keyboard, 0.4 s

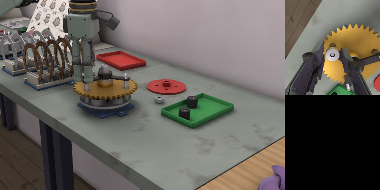R -135 306 902, 0 100 0, 18 0 98, 31. Base. Camera 417, 1 38 93, 100 -1 0

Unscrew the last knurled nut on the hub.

> e51
